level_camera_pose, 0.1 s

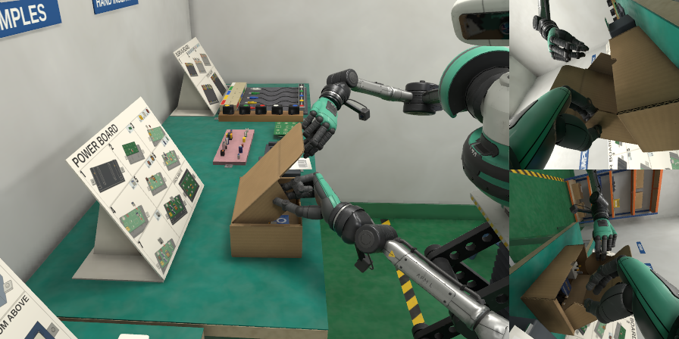R 111 413 1007, -67 72 -17, 9 -15 -98, 12, tips 15 34 124, 23 61 125, 6 61 125, -10 40 61, -22 40 55. L 40 437 803, -96 10 27, -23 31 -92, 0, tips 15 -41 122, 23 -54 124, 6 -56 125, -10 -43 56, -22 -41 51. Base. Camera 571, -1 42 91, 100 3 0
R528603502433572483509485402012t500500500i500500500m500500500r500500500l500500500 L510609451404510527477531408000t500500500i500500500m500500500r500500500l500500500 B500500500

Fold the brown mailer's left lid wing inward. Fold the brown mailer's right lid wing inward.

R532597498445583486507488401014t500498500i501501500m500501500r500501503l501500504 Lt506486494i498507497m500507496r500501500
